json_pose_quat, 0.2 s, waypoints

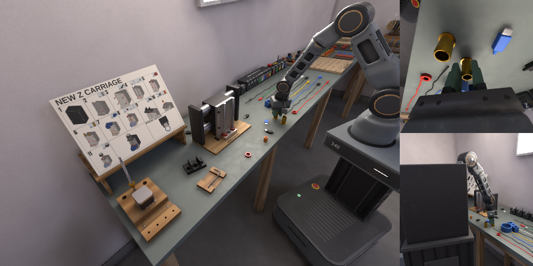R 177 -391 41, -5 -13 -99, 92 -38 0, 22. Base. Camera 921 276 637, -29 -74 -61, -90 42 -8
{"arm": {"position": [0.177, -0.391, 0.041], "rotation": [0.039, 0.829, 0.555, -0.059], "gripper": 0.022}, "base": [0.000, 0.000, 0.000]}

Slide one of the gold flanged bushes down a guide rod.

{"arm": {"position": [0.181, -0.391, 0.052], "rotation": [0.040, 0.824, 0.562, -0.058], "gripper": 0.019}}
